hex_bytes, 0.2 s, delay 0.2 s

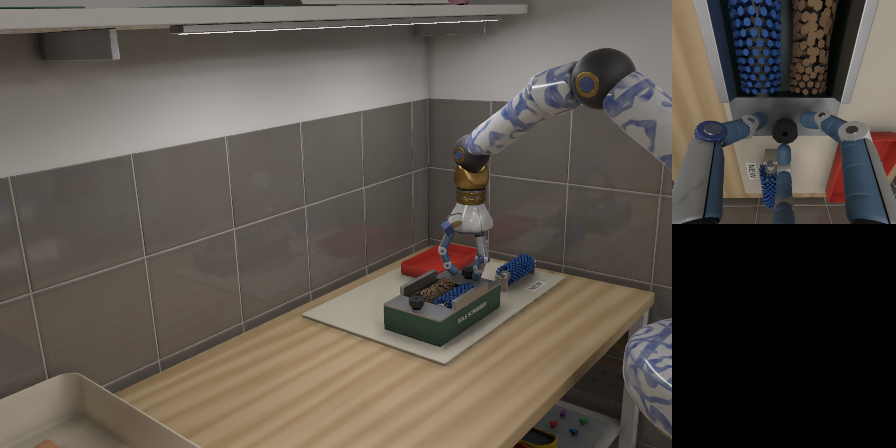R 260 501 1312, -1 100 1, -32 -1 95, 43, tips 0 -30 146, 26 15 146, -25 15 146. Base. Camera 586, -1 28 96, 100 4 0

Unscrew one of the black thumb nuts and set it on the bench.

8048068037EF802DA9B24800800800800800800800800800800800800
